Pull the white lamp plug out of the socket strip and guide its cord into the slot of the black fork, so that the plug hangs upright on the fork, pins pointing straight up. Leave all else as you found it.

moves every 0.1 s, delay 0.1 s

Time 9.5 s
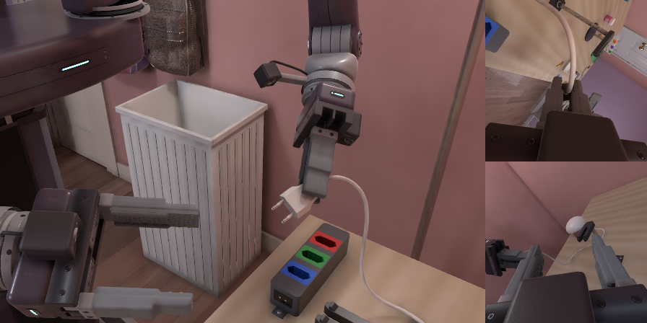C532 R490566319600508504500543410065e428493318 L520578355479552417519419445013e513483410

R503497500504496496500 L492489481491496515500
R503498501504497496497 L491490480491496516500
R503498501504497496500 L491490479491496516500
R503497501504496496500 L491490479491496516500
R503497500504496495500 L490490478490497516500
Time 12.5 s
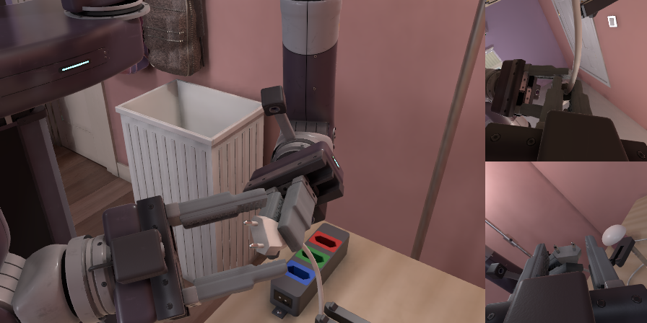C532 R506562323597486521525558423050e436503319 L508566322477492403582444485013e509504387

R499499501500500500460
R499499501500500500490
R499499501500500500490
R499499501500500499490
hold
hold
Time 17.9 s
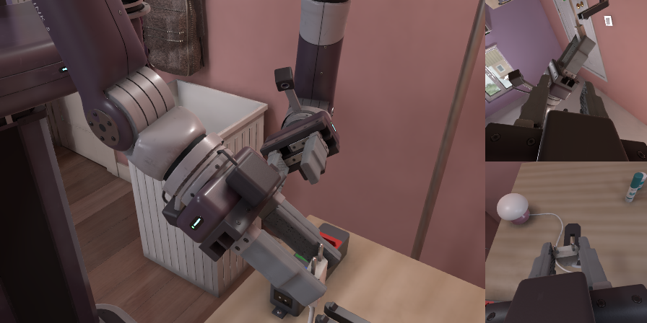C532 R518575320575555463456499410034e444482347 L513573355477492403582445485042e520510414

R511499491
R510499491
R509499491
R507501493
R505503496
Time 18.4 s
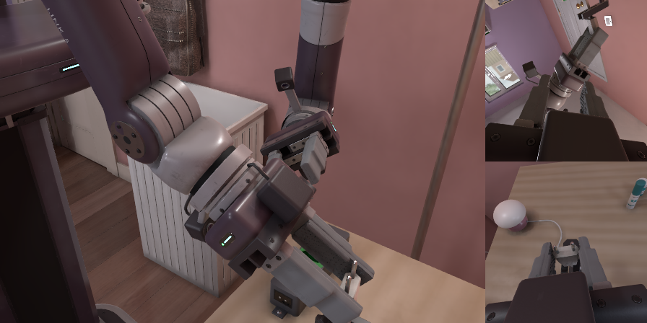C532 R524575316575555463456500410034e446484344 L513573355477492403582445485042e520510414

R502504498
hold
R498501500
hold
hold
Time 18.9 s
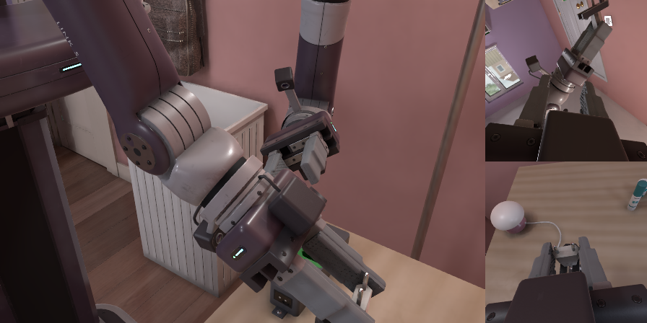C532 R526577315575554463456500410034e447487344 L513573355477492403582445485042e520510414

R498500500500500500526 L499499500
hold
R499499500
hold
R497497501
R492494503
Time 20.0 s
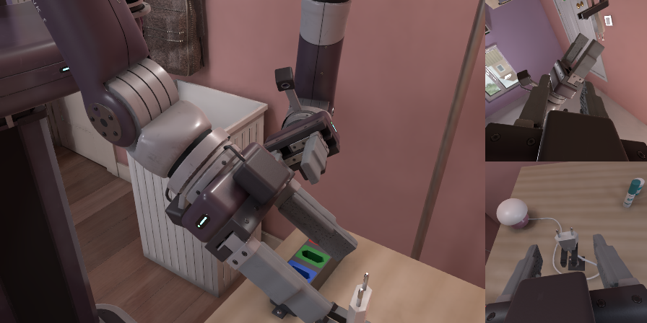C532 R516570320575554463456499410069e440476347 L513573355477492403582445485042e520510414

R483488507
R490493503
R495497501
hold
hold
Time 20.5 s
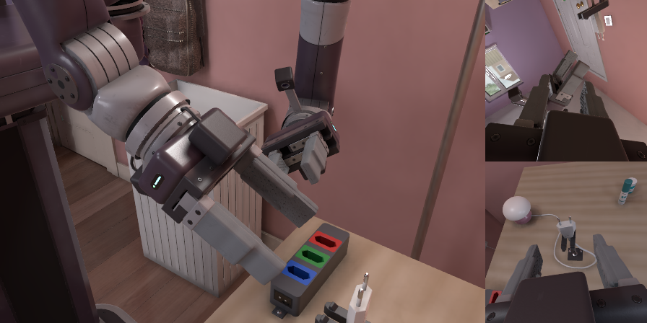C532 R510566323575554463456499410069e437472349 L513573355477492403582445485042e520510414

hold
hold
hold
hold
hold
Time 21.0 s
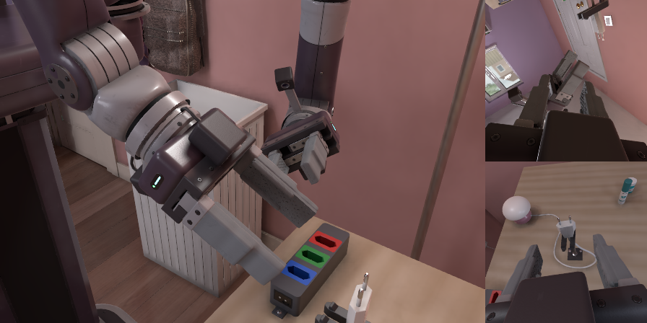C532 R510566323575554463456499410069e437472349 L513573355477492403582445485042e520510414

hold
hold
hold
hold
hold
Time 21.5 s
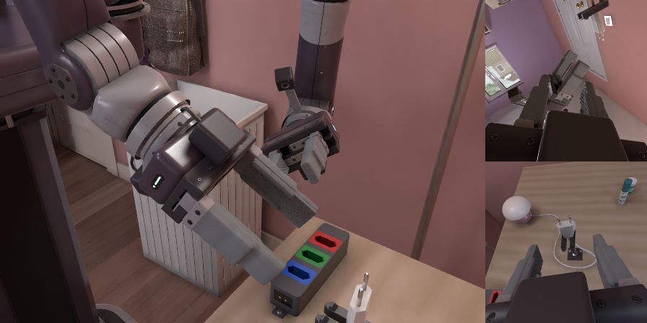C532 R510566323575554463456499410069e437472349 L513573355477492403582445485042e520510414

done
